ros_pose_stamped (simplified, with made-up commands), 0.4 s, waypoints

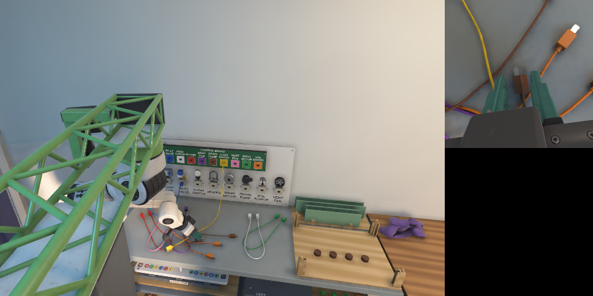R 595 -135 44, 34 -48 -81, -82 -58 0, 30. Base. Camera -387 -212 930, 91 -4 -42, -4 -100 0
pose: {position: {x: 0.5950, y: -0.1349, z: 0.0437}, orientation: {x: 0.844, y: -0.438, z: 0.274, w: 0.142}}
gripper: {position: 0.0298}
base: {forward: 0.0000, left: 0.0000, turn_left: 0.000}

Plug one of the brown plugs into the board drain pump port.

pose: {position: {x: 0.5950, y: -0.1325, z: 0.0239}, orientation: {x: 0.819, y: -0.427, z: 0.339, w: 0.178}}
gripper: {position: 0.0000}
